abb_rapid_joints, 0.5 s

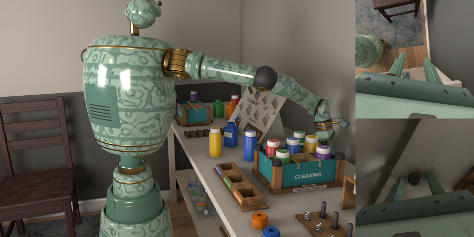R joints 73 74 -102 47 109 -61 -96, 375 -771 815, 0 -28 -96, -100 0 0, 54. L joints 97 63 -92 97 125 -126 13, 472 409 995, -13 27 -95, 91 42 0, 44. Torso joints 327. Base. Camera -923 -941 1325, 78 56 -27, 57 -82 -4
T_ROB_R: MoveAbsJ [73.3,74.5,-101.5,46.6,109.1,-61.2,-96.2], vmax, fine, tool0;
T_ROB_R: g_MoveTo 54.2;
T_ROB_L: MoveAbsJ [96.9,63.3,-92.4,97.1,125.4,-126.1,12.9], vmax, fine, tool0;
T_ROB_L: g_MoveTo 44.4;
Set_torso [327.3];
Set_base [0.0,0.0,0.0];

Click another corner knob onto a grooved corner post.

T_ROB_R: MoveAbsJ [73.3,74.4,-101.3,46.2,109.4,-61.2,-96.4], vmax, fine, tool0;
T_ROB_R: g_MoveTo 0.2;
Set_base [0.0,-0.1,0.0];
